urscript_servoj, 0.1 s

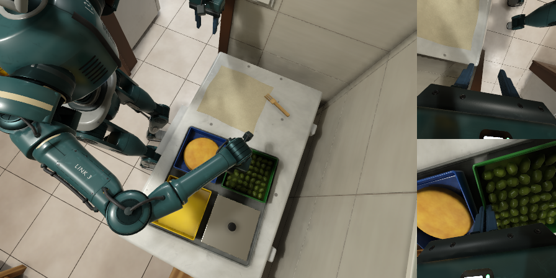R joints 83 37 -99 78 -93 76 -33, 537 -218 44, 0 0 -100, 97 -26 0, 3. L joints 81 62 -70 118 92 -101 -52, 394 259 198, 0 -1 -100, -95 31 -1, 55. Torso joints 437. Base. Camera 461 -358 779, -2 30 -95, 99 11 2
servoj([1.4405, 0.6449, -1.7194, 1.3677, -1.6304, 1.3246, -0.5727]) # right
rq_move(249) # right
servoj([1.4107, 1.0780, -1.2285, 2.0655, 1.6034, -1.7702, -0.9103]) # left
rq_move(128) # left
set_torso([0.437])
set_base([0.000, 0.000, 0.0000])

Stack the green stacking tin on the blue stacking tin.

servoj([1.4676, 0.6565, -1.7095, 1.3919, -1.6201, 1.3536, -0.5621]) # right
rq_move(255) # right
servoj([1.4106, 1.0803, -1.2279, 2.0682, 1.6040, -1.7697, -0.9098]) # left
